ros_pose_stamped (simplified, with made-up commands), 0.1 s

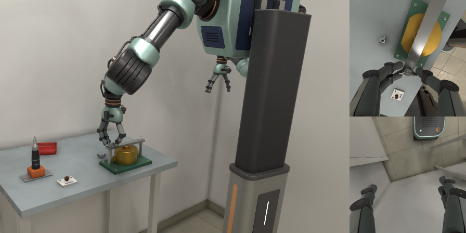R 538 -319 1103, 0 0 -100, 0 100 0, 126, tips 0 -75 146, 12 74 147, -12 74 147. L 292 394 959, 3 2 -100, -85 -53 -4, 26, tips 0 25 144, 12 -18 145, -12 -19 145. Base. Camera -773 777 1380, 82 -51 -26, -51 -86 8
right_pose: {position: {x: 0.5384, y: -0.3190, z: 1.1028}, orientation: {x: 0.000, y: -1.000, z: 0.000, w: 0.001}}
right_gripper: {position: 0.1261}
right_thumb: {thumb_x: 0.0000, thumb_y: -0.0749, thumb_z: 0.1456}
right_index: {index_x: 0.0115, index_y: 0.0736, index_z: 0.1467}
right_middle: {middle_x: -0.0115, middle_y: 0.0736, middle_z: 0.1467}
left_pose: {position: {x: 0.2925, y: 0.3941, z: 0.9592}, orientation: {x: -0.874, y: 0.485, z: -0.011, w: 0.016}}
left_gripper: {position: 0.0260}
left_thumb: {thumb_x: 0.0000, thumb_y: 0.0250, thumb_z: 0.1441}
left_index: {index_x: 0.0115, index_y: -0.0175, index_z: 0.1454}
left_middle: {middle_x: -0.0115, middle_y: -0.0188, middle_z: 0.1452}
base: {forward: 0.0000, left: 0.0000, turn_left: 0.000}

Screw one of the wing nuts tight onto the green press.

right_pose: {position: {x: 0.5385, y: -0.3193, z: 1.1027}, orientation: {x: 0.000, y: -1.000, z: 0.000, w: 0.001}}
left_pose: {position: {x: 0.2918, y: 0.3928, z: 0.9593}, orientation: {x: -0.826, y: 0.563, z: -0.012, w: 0.014}}
left_gripper: {position: 0.0275}
left_thumb: {thumb_x: 0.0000, thumb_y: 0.0285, thumb_z: 0.1454}
left_index: {index_x: 0.0115, index_y: -0.0166, index_z: 0.1463}
left_middle: {middle_x: -0.0115, middle_y: -0.0166, middle_z: 0.1462}
base: {forward: 0.0002, left: 0.0000, turn_left: -0.001}
